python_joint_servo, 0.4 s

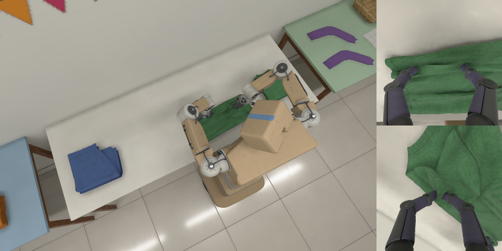R joints 98 12 -119 112 -65 -20 51, 382 -146 61, 29 -1 -96, -70 68 -22, 0, tips 0 -10 144, 0 6 143. L joints 96 1 -127 84 -54 8 -96, 392 107 20, 0 0 -100, 0 -100 0, 90, tips 0 54 146, 0 -53 146. Torso joints 498. Base. Camera -81 423 1512, 30 -12 -94, -43 -90 -2
right.servo_j([1.711, 0.208, -2.069, 1.953, -1.138, -0.352, 0.885])
right.gripper.move(0.000)
right.move_thumb(0.000, -0.010, 0.144)
right.move_index(0.000, 0.006, 0.143)
left.servo_j([1.675, 0.009, -2.210, 1.459, -0.944, 0.146, -1.672])
left.gripper.move(0.090)
left.move_thumb(0.000, 0.054, 0.146)
left.move_index(0.000, -0.053, 0.146)
torso.move(0.498)
base.move(0.000, 0.000, 0.000)

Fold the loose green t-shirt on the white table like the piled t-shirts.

right.servo_j([1.719, 0.186, -2.102, 2.031, -1.143, -0.420, 0.734])
right.move_thumb(0.000, 0.008, 0.134)
right.move_index(0.000, -0.020, 0.128)
left.servo_j([1.675, 0.015, -2.208, 1.474, -0.944, 0.137, -1.664])
left.move_index(0.000, -0.054, 0.147)
